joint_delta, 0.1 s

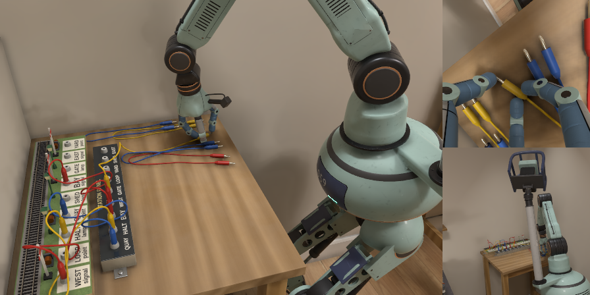R joints 23 23 115 -8 41 -43, 329 -196 15, -20 -9 -98, 88 43 -22, 29, tips 0 -36 147, 14 8 145, -14 9 145. Torso joints 193. Base. Camera 557 744 612, -24 -80 -55, -96 29 0

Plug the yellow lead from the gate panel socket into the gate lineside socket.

R472538448439583589502t500500500i501501501m499501501 B500500500
